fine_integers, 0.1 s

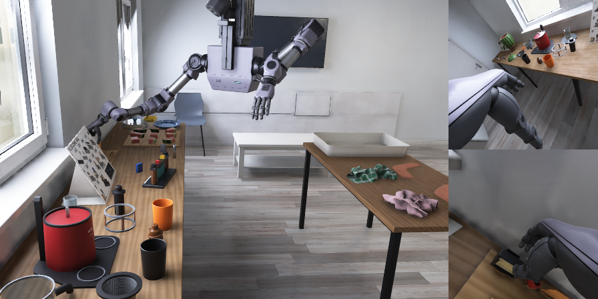R 492 -659 128, 0 0 -100, 53 -85 0, 37, tips 15 21 124, 23 73 126, 5 73 125, -11 40 66, -27 38 59. L 517 347 406, 0 0 -100, -100 0 0, 96, tips 15 12 123, 26 -105 124, 5 -106 125, -16 -106 122, -40 -102 103. Base. Camera 2163 918 743, -88 -39 -28, -42 91 3
49238,-65948,12773,-30207,-8587,-9,3682,1494,2090,12417,2278,7258,12551,500,7287,12536,-1131,4015,6602,-2704,3754,5902,51707,34669,40608,22211,-22216,10,9600,1503,1198,12309,2592,-10543,12444,500,-10619,12530,-1612,-10633,12168,-3972,-10202,10318,0,0,0

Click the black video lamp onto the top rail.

49171,-65866,10773,-30189,-8521,8,3663,1487,2110,12416,2287,7251,12553,500,7281,12539,-1133,4019,6605,-2709,3751,5910,51703,34697,40616,22212,-22217,6,9600,1500,1196,12309,2592,-10542,12444,500,-10618,12530,-1612,-10633,12168,-3972,-10202,10319,1,3,0
